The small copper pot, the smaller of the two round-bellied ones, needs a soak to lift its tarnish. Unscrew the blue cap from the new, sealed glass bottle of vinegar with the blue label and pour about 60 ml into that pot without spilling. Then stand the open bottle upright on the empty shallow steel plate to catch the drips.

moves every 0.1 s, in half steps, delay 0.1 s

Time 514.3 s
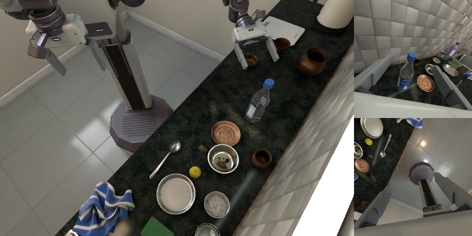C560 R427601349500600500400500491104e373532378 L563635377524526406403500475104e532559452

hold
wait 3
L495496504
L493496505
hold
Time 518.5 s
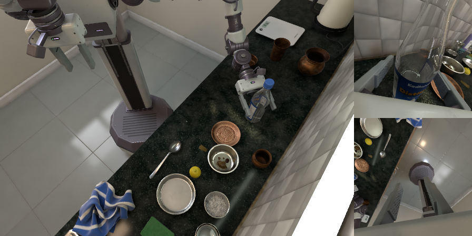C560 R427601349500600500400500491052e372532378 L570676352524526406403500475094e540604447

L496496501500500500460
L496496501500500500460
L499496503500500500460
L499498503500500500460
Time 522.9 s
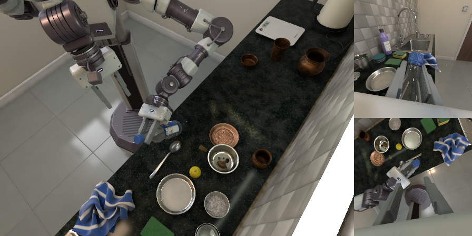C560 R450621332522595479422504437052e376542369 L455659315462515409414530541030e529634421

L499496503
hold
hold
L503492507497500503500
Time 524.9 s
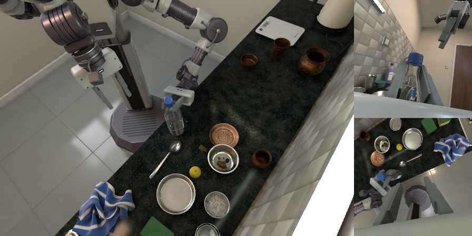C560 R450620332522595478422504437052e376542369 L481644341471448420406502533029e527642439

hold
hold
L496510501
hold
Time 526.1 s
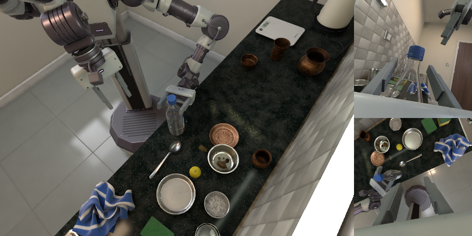C560 R450620332522595478422504437052e376542369 L482649342470460414406500533081e530638441

L497542497534500488500
L497544497536500488500
L495544498536500488500
L495546498535500486500
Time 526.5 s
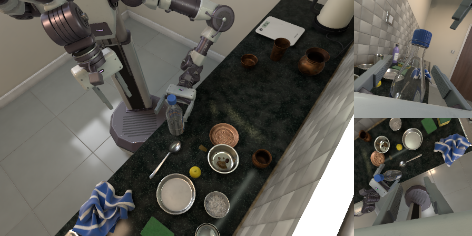C560 R450620332522595478422504437052e376542369 L481658341468483407406499533099e534629443

L495550498533500487500
L497552497534500488500
L496552500534500488500
L497548499534500488500
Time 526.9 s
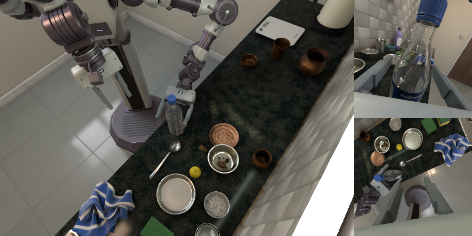C560 R450620332522595478422504437052e376542369 L481668340467507406406500533099e536623442

L496544500530500490500
L498534501524500490500
L497522503517500493500
L499510503
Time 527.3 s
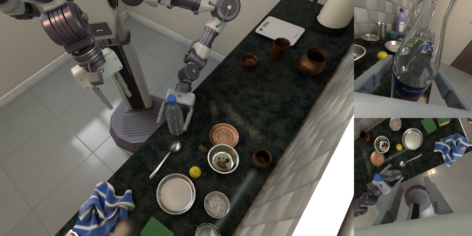C560 R450620332522595478422504437052e376542369 L481675340468524408406500533099e537621442

hold
L498498501
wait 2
L500498500
L503498501
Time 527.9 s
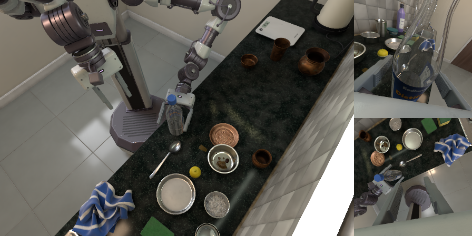C560 R450620332522595478422504437052e376542369 L481676340468526409405500533099e537620442

L503498501
hold
hold
L498498501500500500460
L498498501500500500460
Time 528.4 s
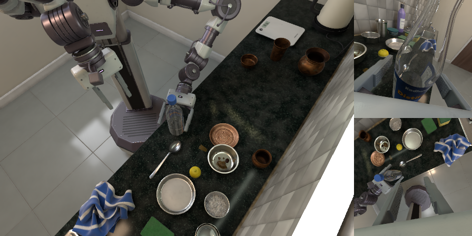C560 R450620332522595478422504437052e376542369 L481676339468526409405500533099e537620442

L498496501500500500460
L497498503500500500460
L497498503500500500460
L497498503500500500460
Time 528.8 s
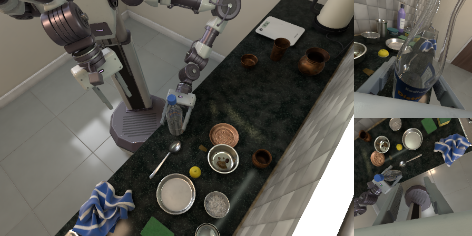C560 R450620332522595478422504437052e376542369 L481676339468526409405500533070e537620442

L498498501500500500460
L498498501500500500490
L498498501500500500490
L498498501500500500490
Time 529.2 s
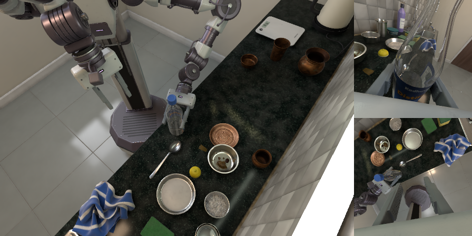C560 R450620332522595478422504437052e376542369 L481676339468526409405500533063e537620442

hold
hold
hold
hold
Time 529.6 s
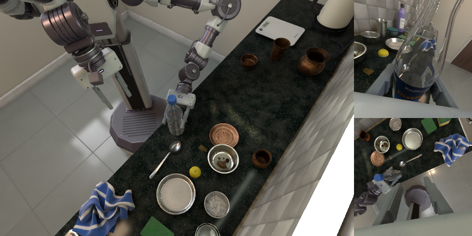C560 R450620332522595478422504437052e376542369 L481676339468526409405500533063e537619442

L499496503
L499486503
L498472501
L496448501
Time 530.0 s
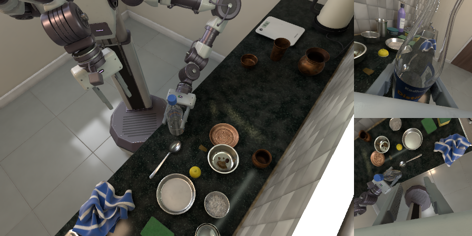C560 R450621332522595478422504437052e376542369 L481675339468526409406500533063e538618442

L494430502
L488426496497502497500
L478434483493504494500
L463456467490506491500
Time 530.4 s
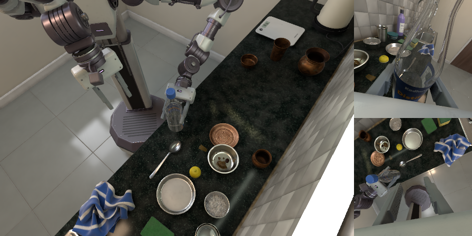C560 R450620332522595478422504437052e376542369 L480664339468526409406501533063e539611443

L450476456489506489500
L442490448488508486500
L440494447488508486500
L440494448488508486500
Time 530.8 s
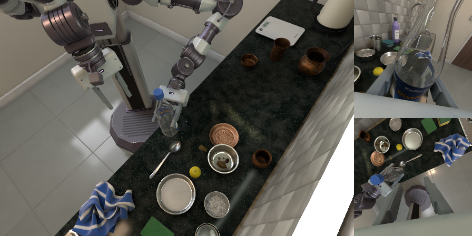C560 R450621332522595478422504437052e376542369 L471660329466522409408511537063e536622436

L441494450488508486500
L444494451488508486500
L446494453488508486500
L454494460489506489500
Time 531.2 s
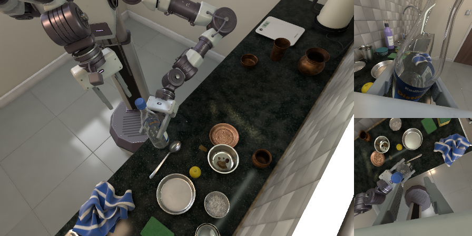C560 R450620332522595478422504437052e376542369 L461659319463518409411523540063e531633426

L465494473492506490500
L480496487
hold
hold
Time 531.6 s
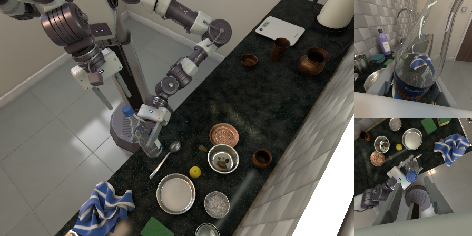C560 R450620332522595478422504437052e376542369 L455659314461516409414529542063e528637422

hold
hold
R501514497
R504528494
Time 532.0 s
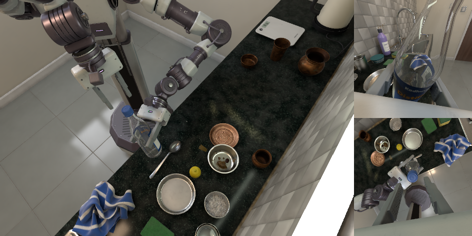C560 R450620332522595478422504437052e376543369 L455659314461516409414529542063e528637422

R508536493
R506534493
R503526497
R500518500497500499500
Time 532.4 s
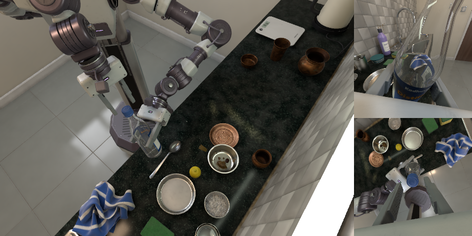C560 R452627330522595479422504437052e378546367 L455659314461516409414529542063e528637422

R498508501
R497502503
hold
hold
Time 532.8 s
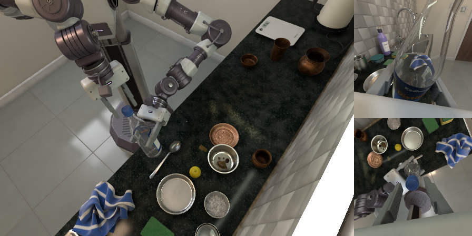C560 R452629330522595478422504437052e378548366 L455659314461516409414529542063e528637422

hold
hold
R497496503
hold
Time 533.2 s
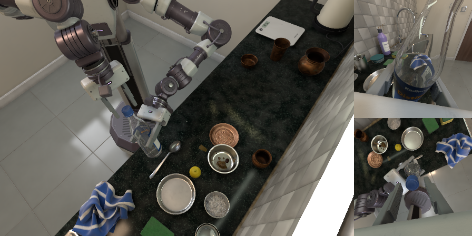C560 R452629330522595478422504437052e378548366 L455659314461516409414529542063e528637422

hold
hold
R496498501500500500460
R496498501500500500460
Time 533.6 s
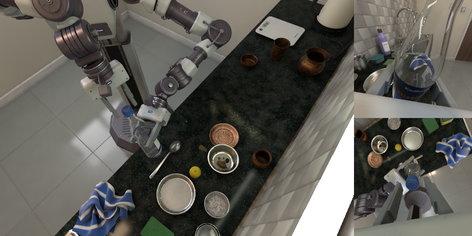C560 R452629330523595478422504437052e378548366 L455659314461516409414529542063e528637422

R497498503500500500460
R497498503500500500460
R497498503500500500466
hold
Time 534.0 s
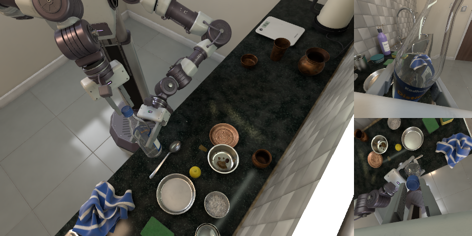C560 R453629330522595478422504437030e378548366 L455659314461516409414529542063e528637422

hold
hold
hold
hold
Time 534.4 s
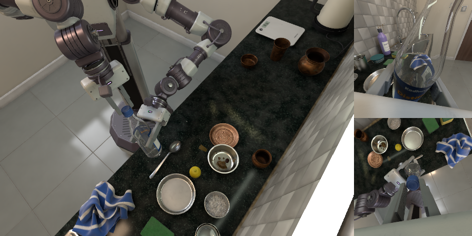C560 R453629330522595478422504437029e378548366 L455659314461516409414529542063e528637422

R497498503498494501500
R497498503489458509500
R497498503480416519500
R495498504472386526500e512476523 L493496505
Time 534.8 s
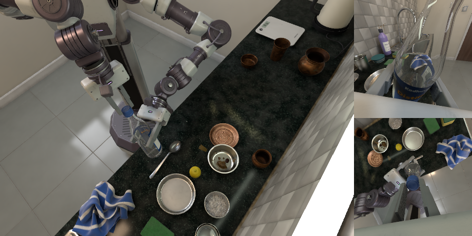C560 R453629330523595478432499427029e378547367 L455659314463515408413529540063e527638422

R497496503471378529500
R497496503470380527500
R497498503472384526500
R496498501472384526500
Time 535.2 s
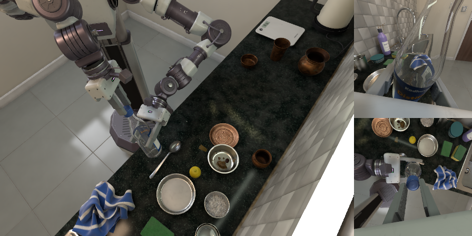C560 R453629330523595478506476403029e380542372 L455659314461516409414529542063e528637422

R496498501472384526500e511494511
R496498501470384527500e509500505
R497498503470384527500e506506498
R496500501470386527500e506506498
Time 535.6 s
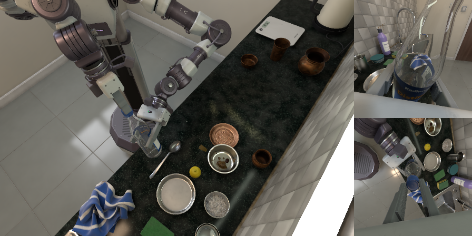C560 R453629330523595479575469442029e381540374 L455659314461516409414529542063e528637422

R496500501472384526500e503506497
R496500501472384526500e504506499
R496500501469384525500e504504500
R496498501469384525500e505502502
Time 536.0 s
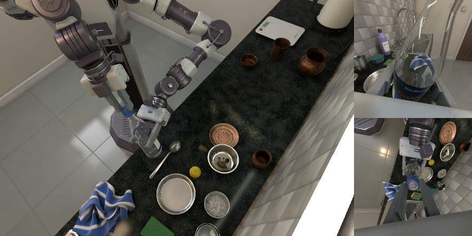C560 R452629330522595479597481518029e381540374 L455659314461516409414530542063e528637422

R496498501469384525500e506504498
R498498501470384527500e506506498
R498500501472384526500e506504500
R498500501471386525500e506506498
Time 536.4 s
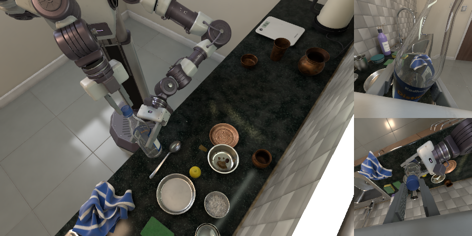C560 R452629330522595479556505582028e381540374 L455659314461516409414530542063e528637422

R496500501471384525500e503506497
R496500501469384525500e502508495
R496500501471384525500e505506496
R498500501471384525500e506504498
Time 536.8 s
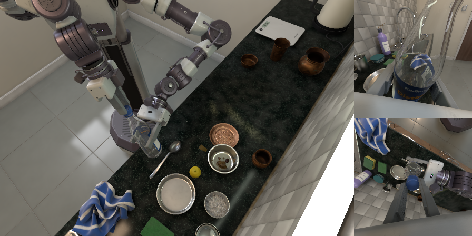C560 R452629330522595478481526595028e381540374 L455659314461516409414530542063e528637422

R498500501470384527500e506504500
R499500503470382527500e506506498
R499500503473390524500
R497496503483426516500
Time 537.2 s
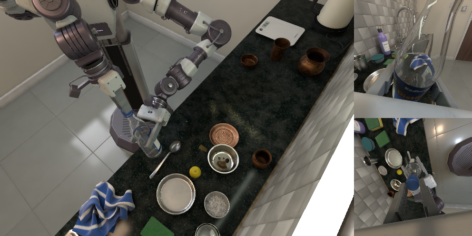C560 R452629330522595478423531556028e381540374 L455660314461516409414529542063e528637422

R493490505492468507500
R494486507
R493484505
R495488504
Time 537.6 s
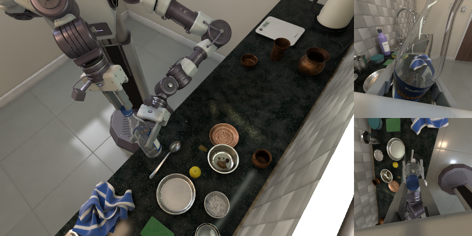C560 R452627330522595478407528525028e381538376 L455659314461515409414529542063e528637422

hold
hold
hold
R490472508499506498500
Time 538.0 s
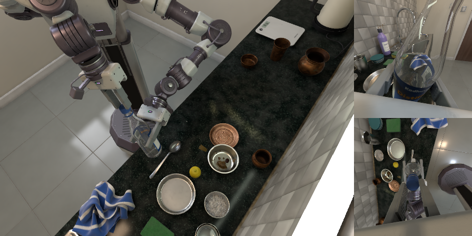C560 R452626330522595478407528525028e381538376 L455659314461516409414529542063e528637422

R485452510501514497500 L501496504
R483456505505526496500 L517498504501494497500
R488482496509534494500 L539500506502486495500
R491500489509540494500 L569504507506478493500
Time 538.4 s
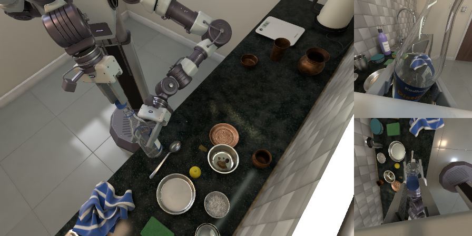C560 R450620331522595477411529536028e378535378 L457659314463516408413530540063e529636424

R494504485509540494500 L592506508507472491500
R493502488509540494500 L605504509509468490500
R492500490508540493500 L608506512511466489500e519464520
R490500491506540493500 L608506512509466490500e517464517
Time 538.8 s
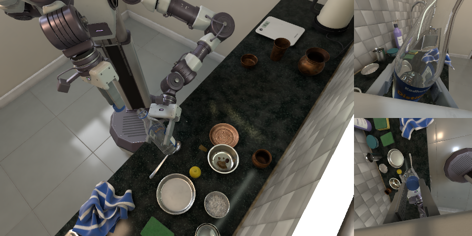C560 R449620328520596478424529558028e379537376 L472661315479522405409532527063e531632428

R491502489506540493500 L609506514508466488500
R491502489509540494500 L609508514511466489500
R493502488509540494500 L611508514511466489500
R493502488509542494500 L611508514511466489500
